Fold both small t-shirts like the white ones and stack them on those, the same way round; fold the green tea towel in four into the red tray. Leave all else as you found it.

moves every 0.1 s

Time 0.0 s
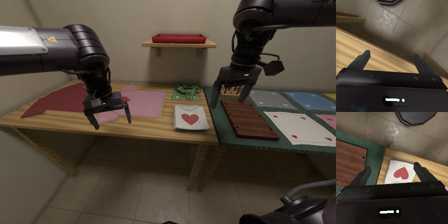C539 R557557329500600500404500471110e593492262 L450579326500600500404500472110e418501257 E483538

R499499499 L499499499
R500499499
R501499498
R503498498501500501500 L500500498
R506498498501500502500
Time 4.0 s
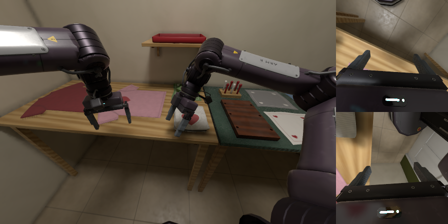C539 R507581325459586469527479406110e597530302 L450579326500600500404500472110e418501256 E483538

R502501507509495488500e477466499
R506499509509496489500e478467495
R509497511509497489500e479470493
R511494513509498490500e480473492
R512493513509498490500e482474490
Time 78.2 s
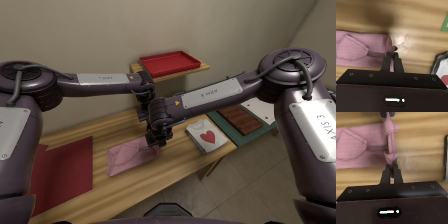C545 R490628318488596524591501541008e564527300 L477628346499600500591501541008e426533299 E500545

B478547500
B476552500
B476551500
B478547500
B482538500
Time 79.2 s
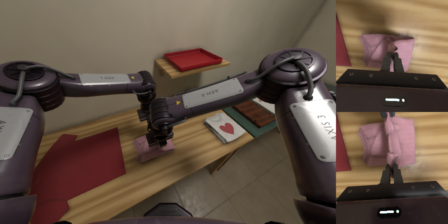C545 R491628319489597524591500541008e565528300 L479629347500600500591500541008e427533300 E500545

hold
hold
hold
hold
hold
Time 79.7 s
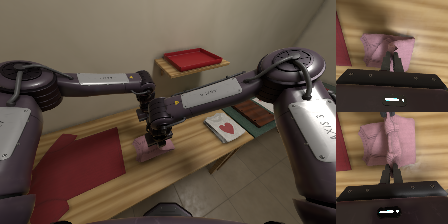C545 R491628319489596524591500541008e565528300 L479628347500600500591500541008e427533300 E500545

hold
hold
hold
hold
R496501498 L496501498
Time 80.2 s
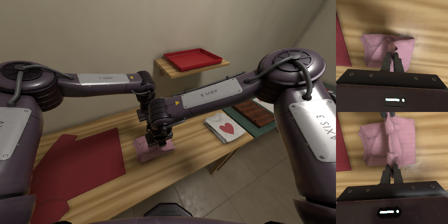C545 R491628319489596524591500541008e564528300 L478628347500600500591500541008e426533300 E500545

R492505497501500499500 L492505497501500499500
R488509496501500498500 L488509495501500498500
R486511496501500497500 L484511495501500497500
R486513495501500497500 L485513494501500497500
R487514494501500497500 L487514493501500497500
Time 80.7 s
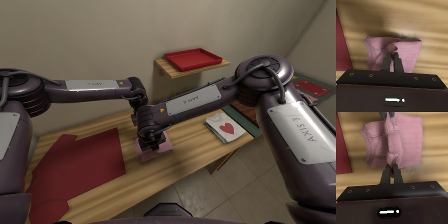C545 R484634317493597525591495541008e554531301 L471635344505600502591495541008e418536297 E500545

R489515494502500497500 L489516494502500497500
R490516494502500497500 L489517494502500497500
R491517494502500497500 L490517494502500497500
R491518495502500497500 L492518495502500497500
R493519495502500497500e482519499 L493519495502500496500
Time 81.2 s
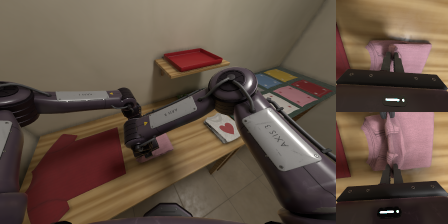C545 R478644314500596529590488541008e541537300 L466645342511599505591488541007e410542294 E500545

R494519496501500497500e484522499 L494519496501500496500
R495517497501500497500e488522499 L495516497501500497500
R497514497502500498500e491520499 L496514497501499498500
R498510497501500499500e494518500 L498510497
R500507498501500499513e496514500 L499507498501500499512
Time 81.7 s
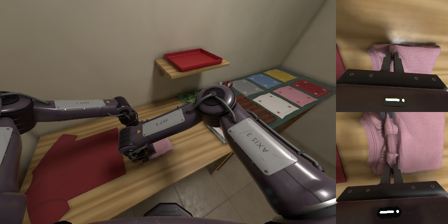C545 R476652313504595530590483541008e536548300 L463653341515599506590484541007e406547292 E500545

R500504499 L500504499
R501502499500500500527 L500502499500500500526
R501499499499500502500 L501499499500500502500
R501499499498500503537 L502499499499500503520
R501499499498500504500 L501499499498500504500
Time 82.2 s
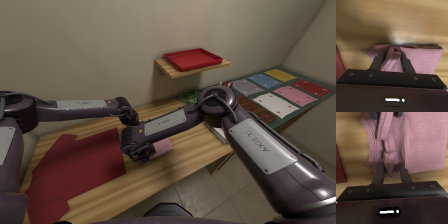C545 R475653313501596529590486541043e537550301 L463654341513599506590486541044e406547293 E500545

R500499498499500504500 L500499499498500504500
R500499499499500503500
L500499499500500501500
hold
hold
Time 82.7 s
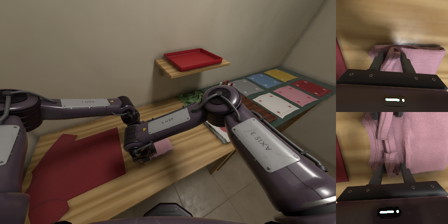C545 R475653313498596528591490541045e540550301 L462654341510599504590489541044e409547294 E500545

hold
hold
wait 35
R499501498500500502500 L499500498499500502500
R497501497499500503500 L497501497498500504500
R493501495498500504500 L493501495498500504500
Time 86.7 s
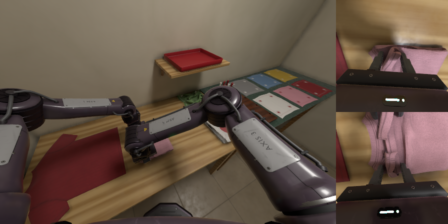C545 R474653313496596527591492541045e541550302 L462654340507600503591492541044e410547295 E500545

R488501493498500505500 L488500493499500504500
R485501492498500504500 L485500492499500504500e501496500
R484500491498500504500 L484500491498500504500
R484499491 L484500491
R485499491 L484499491
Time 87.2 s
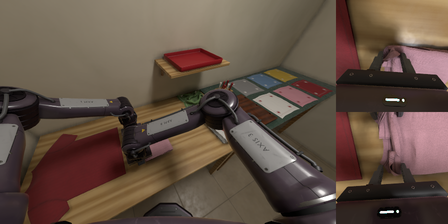C545 R466654309489597524591500541045e538553301 L454655337501600500591499541044e408545293 E500545

R486499492 L486498492500500501500
R488498493 L488498493
R493494495 L493495495
R497490497 L497490497
R503484500 L502484500
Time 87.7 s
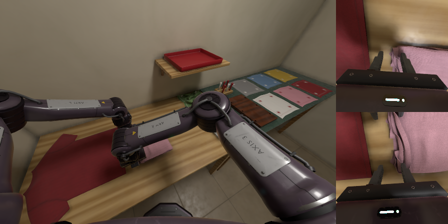C545 R461652306489597524591500541045e534553299 L448653334500600500591500541044e403543290 E500545

R508481502 L507480502500500500503
R513484505 L513483504
R515489505 L516489506
R510494504 L510495504
R504498501 L504498500
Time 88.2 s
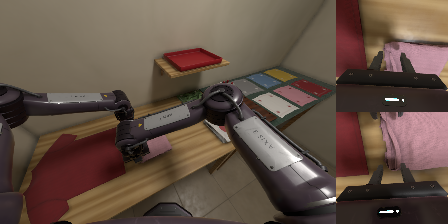C545 R465645309489597524591500541045e539548301 L453646336500600500591500541047e406540291 E500545

hold
hold
hold
hold
hold
